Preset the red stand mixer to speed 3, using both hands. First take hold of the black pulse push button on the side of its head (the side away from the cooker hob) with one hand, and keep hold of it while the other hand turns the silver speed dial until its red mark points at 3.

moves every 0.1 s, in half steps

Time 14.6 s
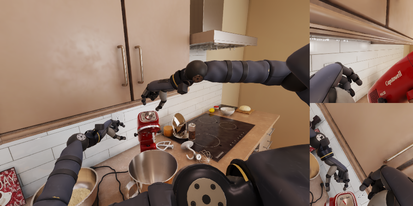C516 R495543391469588536412459523026t515518624i515575625m506543574r490540566l478539560e612518363 L458581412567558547516550415037t515489624i515418625m506456574r490460566l478461560e441587294

L518508507t500494500i500505500
L535516514
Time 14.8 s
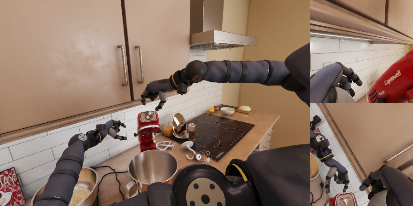C516 R495543392469588536412459523026t515518624i515575625m506543574r490540566l478539560e612518363 L459582413567558547516550415035t515488625i515419625m506456574r490460566l478461560e441587294

R503502500 L543520518i500505500
R502504501 L541522517t500496500i500505500
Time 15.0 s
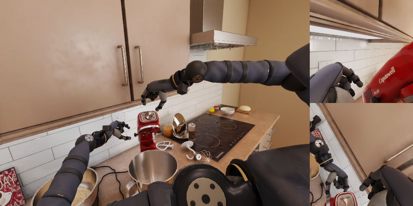C516 R495543392469588536412459523026t515518624i515575625m506543574r490540566l478539560e612518363 L464585415567558547516550415029t515483625i515423625m506456574r490460566l478461560e441586295

R500506503500502500500 L537522516t500496500i500505500
R499510502502502501500 L530522515t500496500i500505500
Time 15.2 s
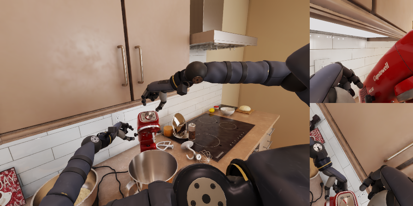C516 R495544392469588537412459523026t515518624i515575625m506543574r490540566l478539560e612518363 L468587417567558547516550415025t515481625i515426625m506456574r490460566l478461560e440586296

R497512500 L521516513t500496500i500505500
R497514503502502501500 L515510510t500496500i500505500
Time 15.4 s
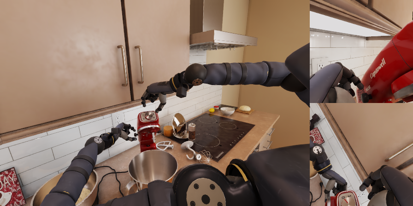C516 R495545392469587537412458523026t515518624i515575625m506543574r490540566l478539560e612518363 L470589418567558547516550415021t515479625i515429625m506456574r490460566l478461560e440585297

R496516505502502501500 L509504505t500495500i500505500
R496518505502502501500 Lt500495500i500505500
